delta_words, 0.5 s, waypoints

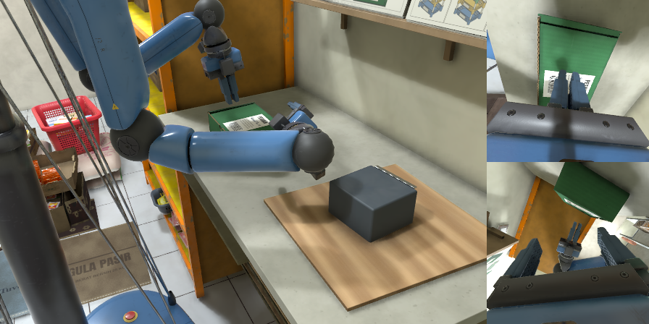R 51 399 884, -21 19 96, -73 61 -29, 94. L -57 408 1095, 17 99 3, 92 -17 36, 9. Base. Camera 1401, -3 48 87, 100 6 0

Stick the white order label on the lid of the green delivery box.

R right 1 down 1 tipaway 0 L right 3 up 22 away 109 tipaway 2 tipright 1 open 74 B500500500
